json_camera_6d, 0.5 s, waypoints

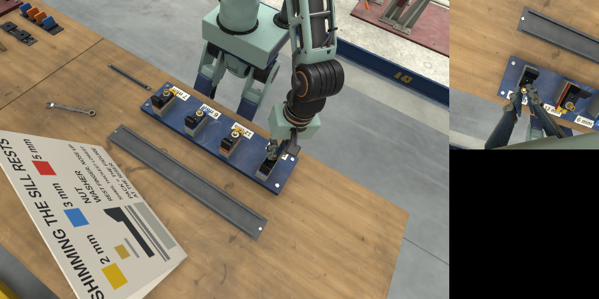R 141 9 674, -7 47 88, -100 2 -9, 12. Base. Camera 689, 8 -46 -88
{"arm": {"position": [0.141, 0.009, 0.674], "rotation": [0.057, 0.884, -0.465, -0.996, 0.015, -0.093], "gripper": 0.012}, "base": [0.000, 0.000, 0.000]}

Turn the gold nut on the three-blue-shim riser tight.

{"arm": {"position": [0.141, 0.010, 0.673], "rotation": [-0.898, 0.354, -0.262, -0.435, -0.809, 0.395], "gripper": 0.006}, "base": [0.000, 0.000, 0.000]}
